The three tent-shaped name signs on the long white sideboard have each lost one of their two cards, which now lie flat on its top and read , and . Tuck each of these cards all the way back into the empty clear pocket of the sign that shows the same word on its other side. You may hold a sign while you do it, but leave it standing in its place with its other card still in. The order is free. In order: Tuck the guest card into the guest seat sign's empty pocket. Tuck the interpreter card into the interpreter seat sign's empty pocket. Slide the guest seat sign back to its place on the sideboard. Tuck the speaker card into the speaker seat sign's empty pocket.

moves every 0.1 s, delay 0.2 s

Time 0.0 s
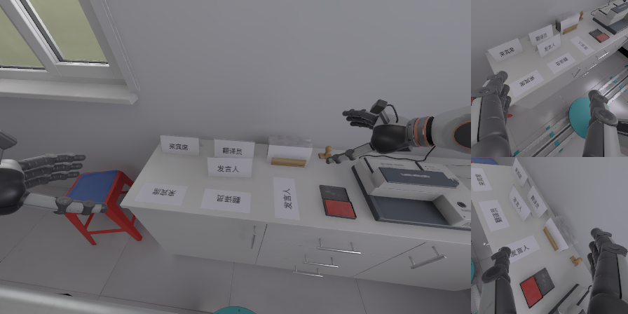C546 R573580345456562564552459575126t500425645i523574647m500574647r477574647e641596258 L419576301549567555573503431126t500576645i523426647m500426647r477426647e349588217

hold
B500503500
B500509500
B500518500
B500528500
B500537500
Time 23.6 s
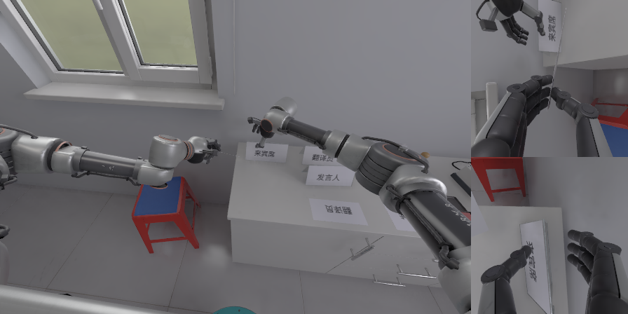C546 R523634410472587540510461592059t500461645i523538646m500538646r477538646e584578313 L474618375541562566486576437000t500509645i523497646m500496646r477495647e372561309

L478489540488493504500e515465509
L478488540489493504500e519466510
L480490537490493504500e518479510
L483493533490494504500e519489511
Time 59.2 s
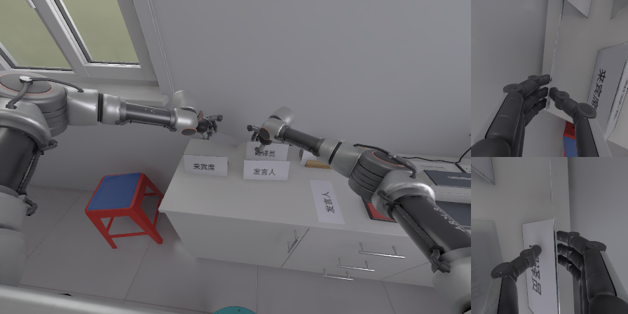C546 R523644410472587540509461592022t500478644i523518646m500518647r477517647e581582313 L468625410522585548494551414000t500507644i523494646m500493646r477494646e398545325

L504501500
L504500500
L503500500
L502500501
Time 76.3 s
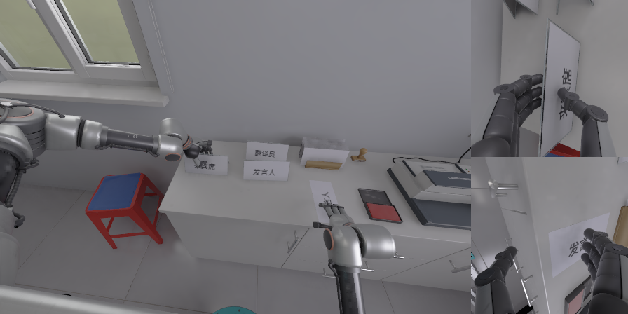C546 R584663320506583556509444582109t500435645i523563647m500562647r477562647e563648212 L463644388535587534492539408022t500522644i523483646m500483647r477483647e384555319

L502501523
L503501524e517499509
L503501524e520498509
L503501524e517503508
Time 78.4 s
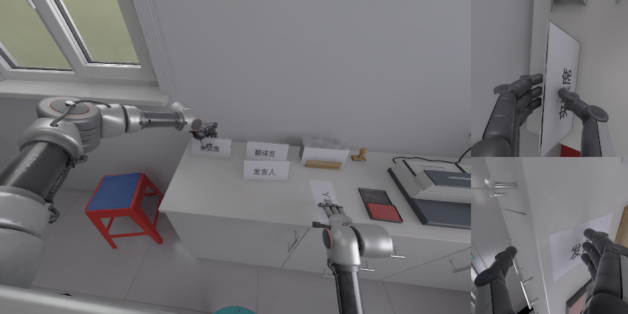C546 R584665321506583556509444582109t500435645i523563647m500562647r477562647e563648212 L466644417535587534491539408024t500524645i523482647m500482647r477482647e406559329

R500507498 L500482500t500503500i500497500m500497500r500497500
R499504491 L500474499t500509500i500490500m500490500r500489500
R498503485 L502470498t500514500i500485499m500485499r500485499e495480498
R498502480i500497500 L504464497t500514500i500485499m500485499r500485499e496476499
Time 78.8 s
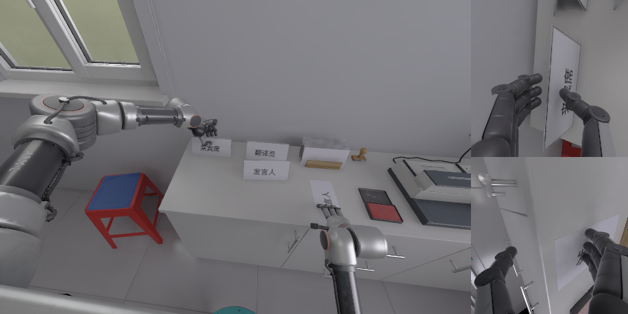C546 R584668321506582556509443582111t500435645i523565646m500564646r477564646e563647211 L466638417535587534491539409029t500526645i523479647m500479647r477479647e405557328

R497502476m500497501r500497501 L507460494t500509500i500490500m500490500e495476498
R497502474 L512459491t500504500e496474496
R497501476i500496501m500496501r500496501 L518462487
R498501482 L526468484m500499500
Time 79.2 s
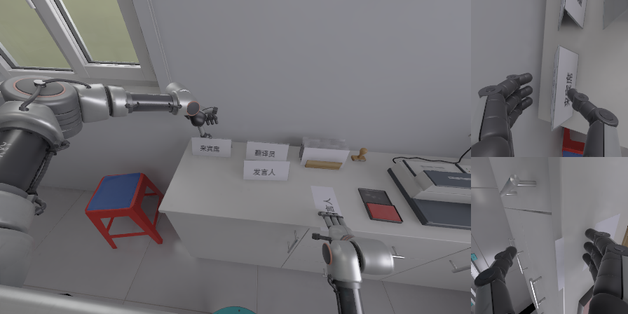C546 R583669312506582557509443582112t500435645i523565646m500565646r477565646e561645202 L468622415535587534492540409058t500539645i523463646m500464647r477463647e402547327

R499501487 L533475481
R499498492m500496501r500496501 L537481479
R499494497i500496501 L539485479499500500500e516483501
R500492499r500497500 L540489479499499500500
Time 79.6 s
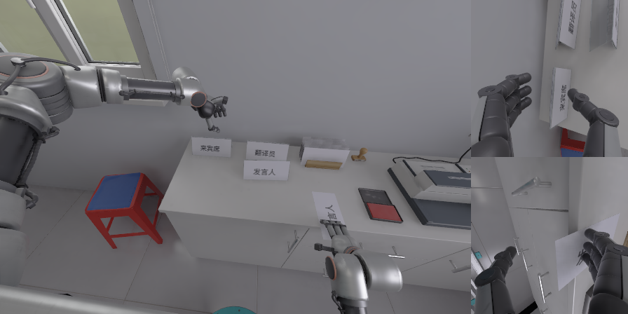C546 R583668305506582556509443582111t500435645i523563646m500564646r477564647e560643194 L480609408535587534491540409059t500539645i523462647m500462647r477462646e403538326

R501492500t500501500i500501500m500501500r500501500 L541492479500498500500
R500495500 L542494478500498500500
Rm500502499 L542494478e526490503
Rr500501499 L542494479500499500500e527490502
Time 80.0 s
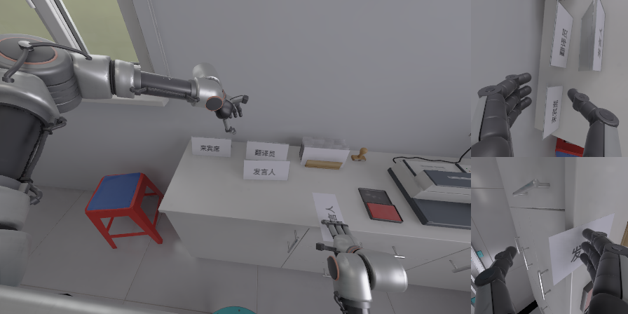C546 R582665305506583556509444582108t500435645i523561647m500561647r477561647e560643194 L498605398534587535493539408060t500539645i523462647m500462647r477462646e411532327

Ri500501500 L542495479500498500500e529492502
L536495482e526494501
L528496485500499500500e520495500
L516498492
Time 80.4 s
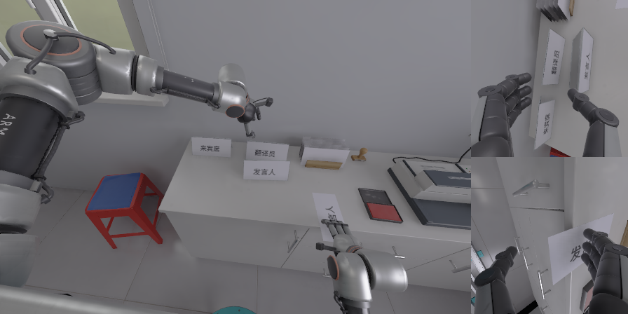C546 R582665305506583556509444582109t500436645i523562647m500562646r477562646e560643194 L516602389533587536495539408060t500539645i523462647m500462647r477462646e423528328

hold
hold
L499500500
hold
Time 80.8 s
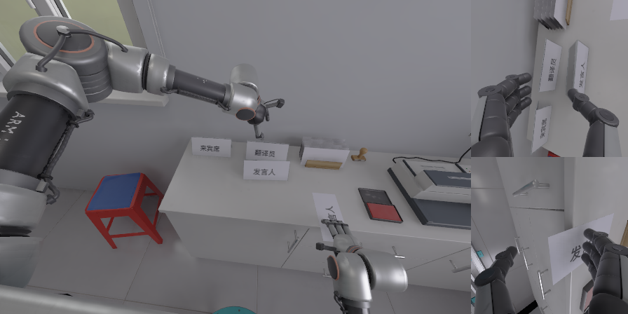C546 R582665305506583556509444582109t500436645i523563647m500562646r477563646e560643194 L522601386533587536496539408060t500539645i523462647m500462647r477462646e429527328

hold
hold
Re519499497
Re539497493
Re547494492
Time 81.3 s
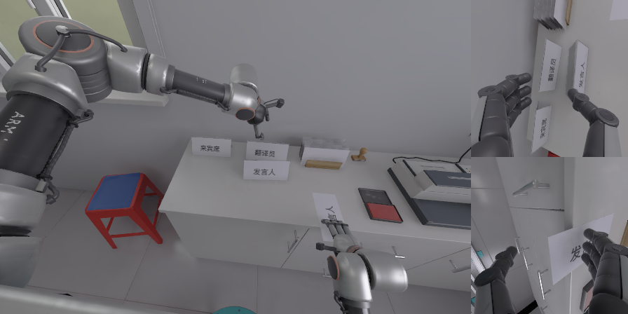C546 R582665305506583556509444582109t500436645i523563647m500562646r477563646e560643194 L522601386533587536496539408060t500539645i523462647m500462647r477462646e429527328

Re549492494
R500500500e549490497
Re548488500
Re547486502
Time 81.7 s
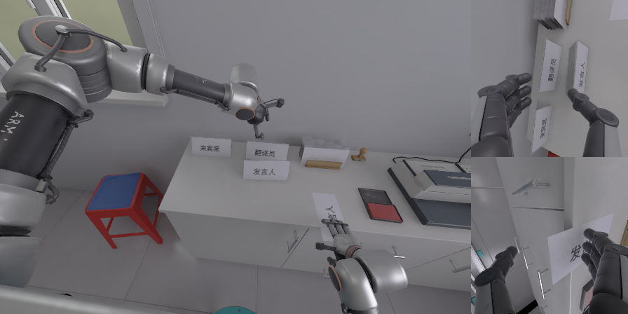C546 R582665305507583556509444582109t500436645i523563647m500562646r477563646e578641192 L521601386533587536496539408060t500539645i523462647m500462647r477462646e428527328

R500501500501500500500t500505499i500496499m500494500r500494500e535488501
R500500500503502499500e511494496
R499500500506504497500t500504500i500496500m500494500r500494500
R498500500509506496500t500502500i500494500m500494500r500494500
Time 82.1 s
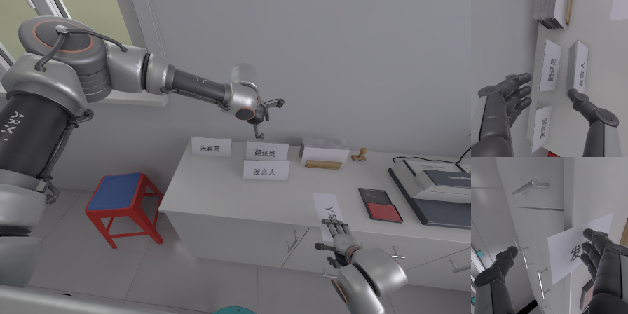C546 R582665305507582557509443582103t500439645i523560647m500559646r477560646e596636192 L521601386533587536496539408060t500539645i523462647m500462647r477462646e428527328

R498499500511507495500t500502500i500494500m500494500r500494500
R498499500512508494500t500503500i500495500m500494500r500494500
R498499501512509494500t500503500i500494500m500494500r500494500
R498500501513508494500t500504500i500494500m500494500r500494500
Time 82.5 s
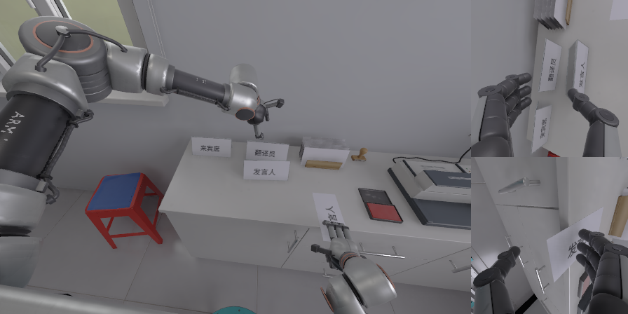C546 R582664305518573566513432572093t500442645i523554646m500552646r477552646e589636187 L521601386533587536496539408060t500539645i523462647m500462647r477462646e429527328

R498500500513508494500t500504500i500494500m500494500r500494500e464498486
R498500500512508493500t500505500i500494500m500494500r500494500
R498500501512509493500t500505500i500494500m500495500r500494500
R498500501513509494500t500505500i500495500m500495500r500494500e464497495
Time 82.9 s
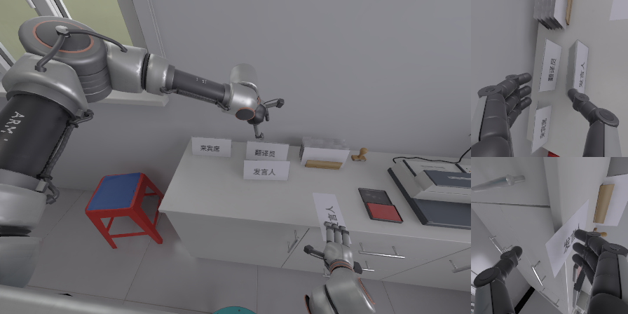C546 R582664306533558575515419556082t500445645i523547646m500545646r477545646e573636180 L522601386533587536496539408060t500539645i523462647m500462647r477462646e429527328

R498500501513508494500t500505500i500495500m500495500r500495500e474497497
R498500501513508494500t500506500i500495500m500495500r500495500
R499500501512508494500t500505500i500495500m500495500r500495500
R499501502512508494500t500505500i500495500m500495500r500495500
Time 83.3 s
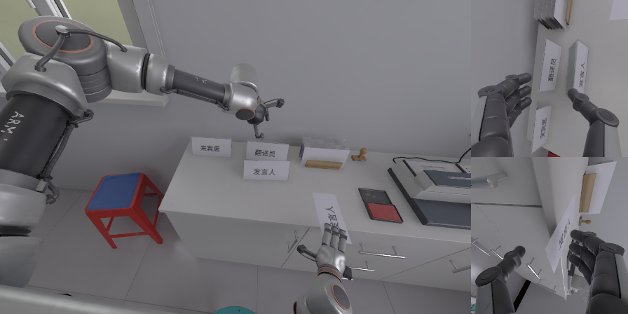C546 R581663306547540579513409539071t500451645i523541646m500539646r477539646e558635178 L522601386533587536496539408060t500539645i523462647m500462647r477462646e429527328

R498500502512508494500t500505500i500495500m500495500r500495500
R499500502512508494500t500505500i500495500m500495500r500496500
R499500502512507494500t500505500i500495500m500495500r500495500
R499499502512507494500t500505500i500495500m500495500r500496500
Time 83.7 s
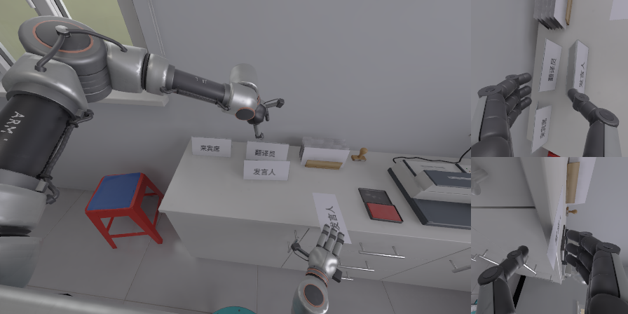C546 R580663307560521577508403521060t500456645i523535646m500534646r477533646e554636180 L521601386533587536496539408060t500539645i523462647m500462647r477462646e429527328

R499499502511507495500t500505500i500495500m500495500r500496500
R499500503508505496500t500505500i500495500m500495500r500496500
R499501503505503498500t500505500i500495500m500495500r500496500
R500501503502502499500t500505500i500495500m500496500r500496500
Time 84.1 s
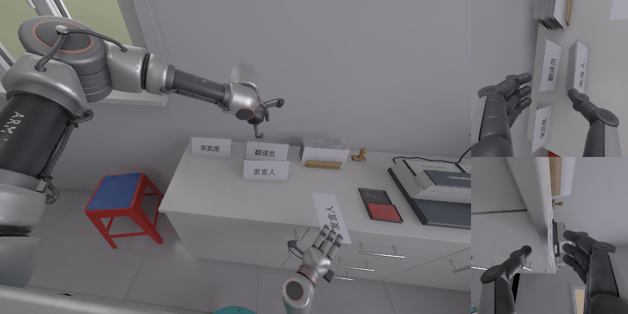C546 R580662308569503573502400503049t500462645i523529646m500528646r477529646e557640186 L521601386533587536496539408060t500539645i523462647m500462647r477462646e429527328

R500501502t500505500i500495500m500496500r500496500
R501501502t500505500i500495500m500496500r500496500
R501500502t500505500i500495500m500496500r500496500
Rt500505500i500495500m500496500r500496500
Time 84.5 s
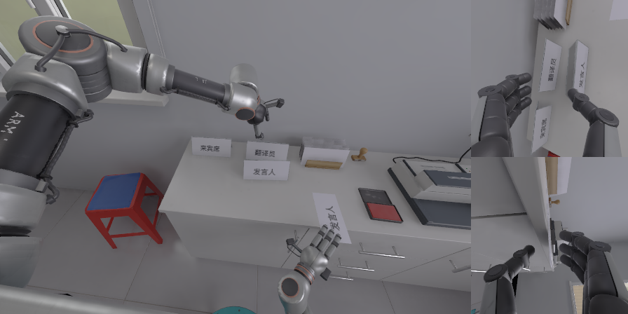C546 R580663309570500571500400500039t500467645i523524646m500523646r477524646e557641189 L522601386533587536496539408060t500539645i523462647m500462647r477462646e429527328

Rt500505500i500495500m500496500r500496500
Rt500505500i500495500m500496500r500496500
Rt500505500i500495500m500496500r500496500
Rt500505500i500495500m500496500r500496500
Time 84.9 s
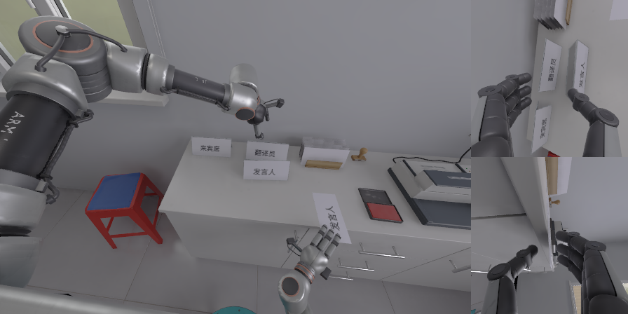C546 R580663309570500571500400500028t500472645i523518646m500518646r477519646e557641189 L521601386533587536496539408060t500539645i523462647m500462647r477462646e429527328

Rt500505500i500495500m500496500r500496500
Rt500505500i500495500m500496500r500496500
Rt500505500i500495500m500496500r500496500
Rt500505500i500495500m500496500r500496500
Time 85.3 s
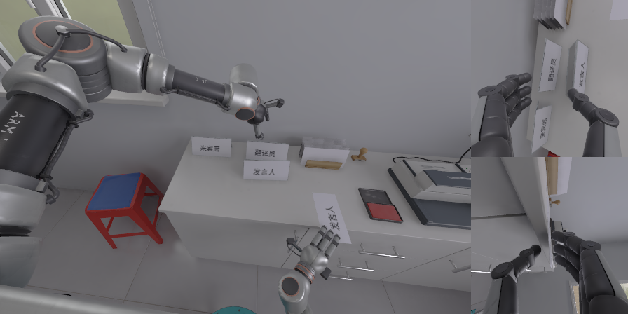C546 R580663309570500571500400500018t500478645i523512647m500514646r477515646e557641189 L521601386533587536496539408060t500539645i523462647m500462647r477462646e428527328

Rt500505500i500495500m500496500r500496500
Rt500505500i500496500m500495500r500496500
Rt500505500i500500499m500495500r500496500
Rt500505500i500501500m500496500r500496500
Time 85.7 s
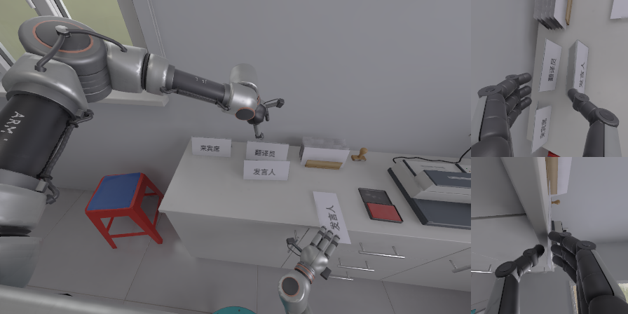C546 R580663309570500571500400500008t500483645i523507647m500509646r477510646e557641189 L521601386533587536496539408060t500539645i523462647m500462647r477462646e428527328

Rt500505500r500496500
Rt500505500
Rt500505500
R500498500t500502499i500498499m500498499 L504501498
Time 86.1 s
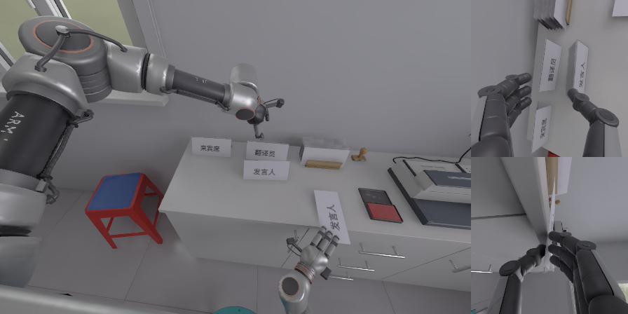C546 R580663309570500571500400500000t500488645i523508647m500505647r477505646e557641189 L521601386533587536496539408060t500539645i523462647m500462647r477462646e428527328

R500492500t500506497i500495498m500495498r500497499 L514502494
R500484500500500501500t500510494i500493497m500492496r500495497 L524505489
R500475500499500502500t500511494r500494497 L533507484e527503501
R500466500497500503500t500511495i500494498m500492497 L536510483e530504500
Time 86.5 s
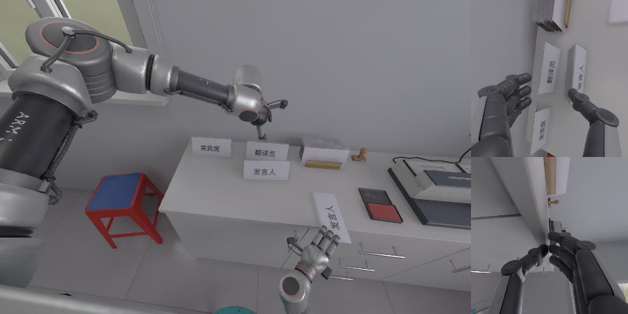C546 R580660309570501571500400500000t500490645i523506646m500505647r477504646e557641189 L526602385533587536496539408060t500539645i523462647m500462647r477462646e431527328

R500460500496500504500 L531515486e528507500
R501458501495499504500 L522522491
R503460504494498505500e486498501 L513528497500500499500
R506466509493496506500e503505509 L508531501
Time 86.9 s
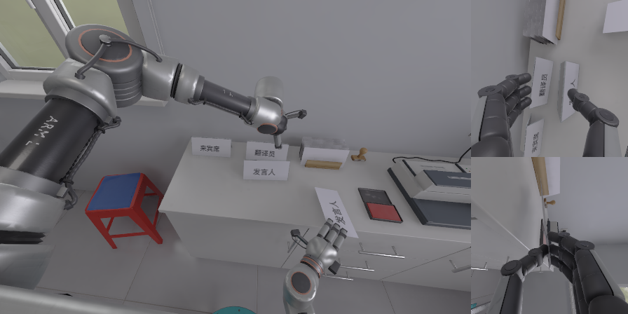C546 R580645309570508571506400505000t500491644i523505646m500504646r477504646e549639186 L539608378533588536496539408060t500539645i523462647m500462647r477462646e442529329

R509474515492493507500e505508516 L505533503
R512480519491491508500e504510523 L503533503
R514484522491489508500e512514530 L503532502
R515486523490488508500e524516537 L502528503
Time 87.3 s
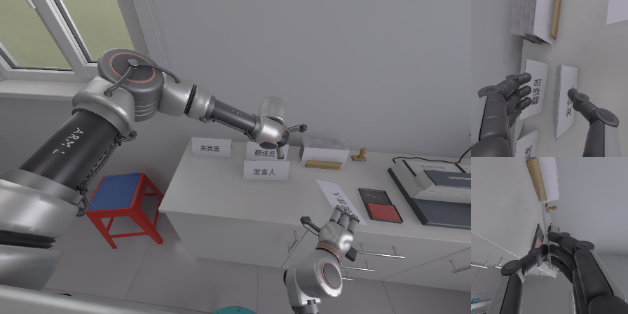C546 R583632314562523575515403518000t500491644i523505646m500504646r477504646e547640189 L543621379533587535496539408060t500539645i523462647m500462647r477462646e448538330

R515487524490488509500e534516543 L502522502
R514487524490487509500 L501515502
R514487524489487509500
R515487524489488509500 L500501500
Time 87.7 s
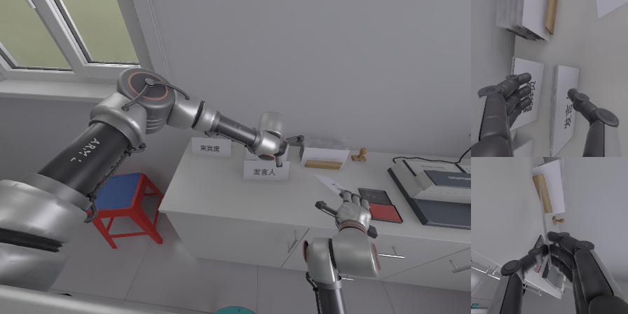C546 R589626325544540580522409534000t500491644i523505646m500504646r477504646e556646204 L544633380533587536496539408060t500539645i523462647m500462647r477462646e451546331

R515487525490488509500
R515487525490488510500
R516487525489487510500
R516487525489487509500
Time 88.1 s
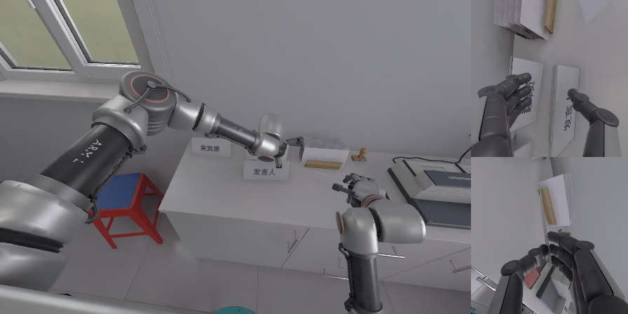C546 R595621335523557579525418552000t500491644i523505646m500504646r477504646e574648227 L544633380533587536496539408060t500539645i523462647m500462647r477462646e451548331

R516486524490488509500
R515486524490488509500
R515487525490487509500e537473538
R515488525490488509500e545469529
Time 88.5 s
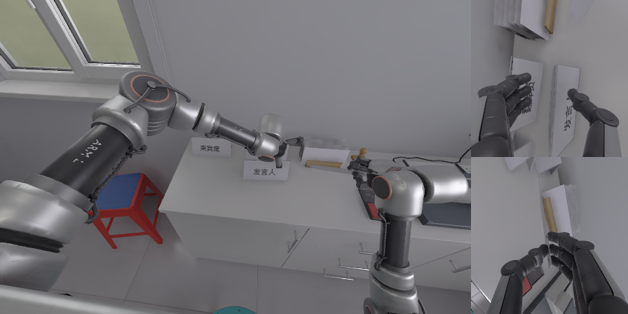C546 R602616346500570571524431568000t500491644i523505646m500504647r477504646e589642249 L544633380533587536496539408060t500539645i523462647m500462647r477462646e451548331

R514490523491489509500e542469523
R511495520493490507500e532474517
R505502514495493505500e520483508
R500508509497496504500e511492500
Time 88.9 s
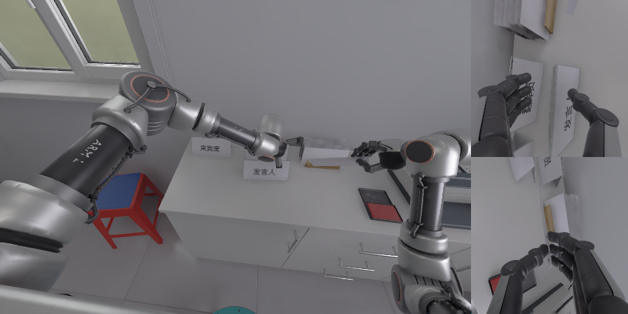C546 R607611356479578558518444581000t500491644i523505646m500504647r477504646e606629264 L544633380533587536496539408060t500539645i523462647m500462647r477462646e451548331

R497511505499498502500e507498494
R497509502e505501493
R498505500
R499502500
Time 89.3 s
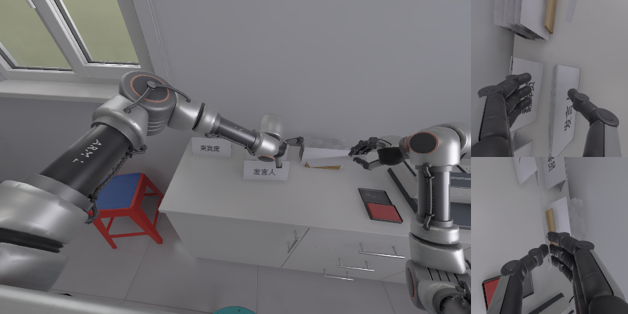C546 R607614360473580554516449584000t500491644i523505646m500504647r477504646e612624265 L544633380533587536496539408060t500539645i523462647m500462647r477462646e451548331

hold
hold
L500504499t500495500i500505500m500505500r500505500
L500508499
Rm500492496r500495498 L500512498t500495500i500505500m500505500r500505500
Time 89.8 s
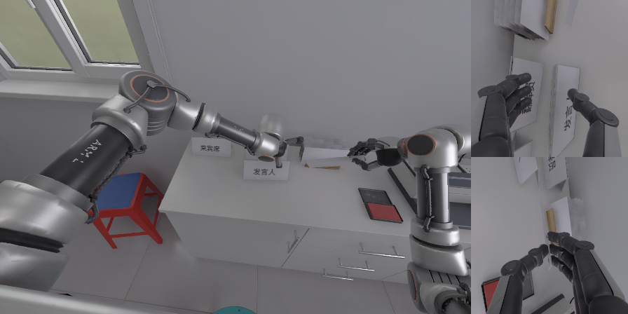C546 R607615360473580554516448584000t500491644i523505646m500504647r477504646e613624264 L544633380533587536496539408060t500539645i523462647m500462647r477462646e451547331

L500514498500499500500t500495500i500505500m500505500r500505500
L500515498t500495500i500505500m500505500r500505500
L500514498t500495500i500505500m500506500r500505500e502508500
L500511498t500495500i500505500m500506500r500505500e502505500
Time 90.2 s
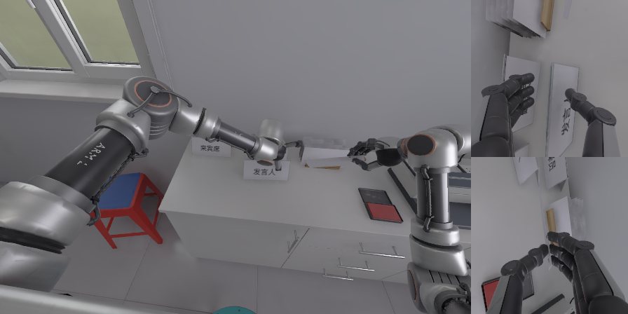C546 R607615360473580554516448584000t500491644i523505646m500504646r477504646e613624264 L544638379533587536497539408049t500534645i523468647m500468647r477468647e451551331

L500509499t500495500i500505500m500506500r500505500e501504500
L499506500t500495500i500505500m500506500r500505500
L500502501t500495500i500505500m500506500r500505500
Lt500495500i500505500m500506500r500505500
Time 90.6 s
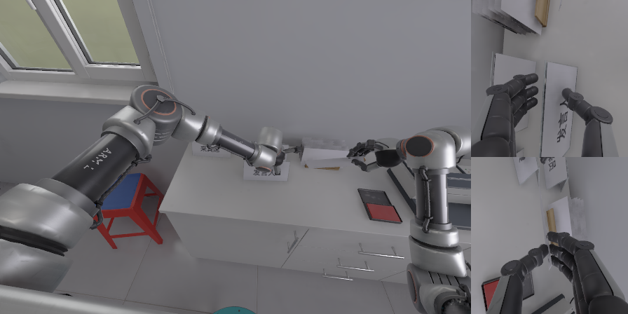C546 R607616360473580554516448584000t500491644i523505646m500504646r477504646e613624264 L544644378533587536497539408037t500529645i523474647m500475647r477474647e452555331

Lt500495500i500505500m500506500r500505500
Re504498498 Lt500495500i500505500m500506500r500505500
Re508496496 Lt500501500i500505500m500501499r500505500
R500501501e509496495 Lt500499500i500501500m500502499r500501500
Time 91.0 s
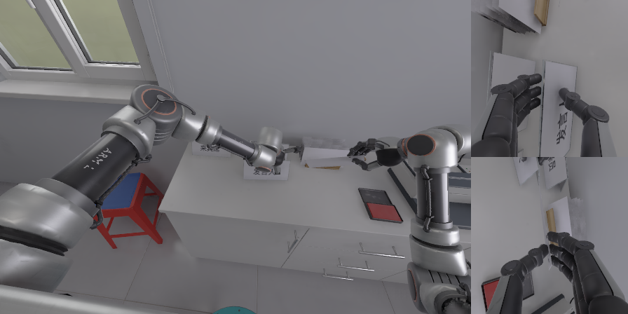C546 R607615360473580554516448584000t500491644i523505646m500504646r477504646e613624264 L544644379533587536497539408026t500524645i523480647m500481647r477480647e452554331

R499502501e508496496 Lt500494498i500502499m500505498r500501499
R497505502e504499497 Lt500488496i500504498m500507498r500503498
R496508503500499500500e499502499 Lt500485495i500507498m500508498r500506498
R495510504 Lt500487496i500507498m500508498
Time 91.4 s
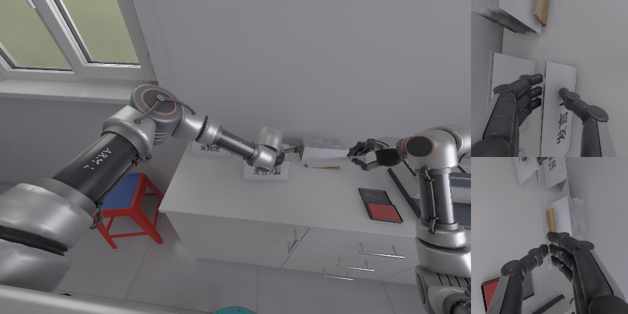C546 R607616360473580554516449584000t500491644i523505646m500504646r477504646e616623262 L544644379533587536497539408025t500524645i523481647m500482647r477481647e452554331

R494511505500499500500 L500500500500501500500m500509497r500506498
R494511505 L499501499500504500500
R494511505 L499501497500507500500
R493510504 L499501497501508500500
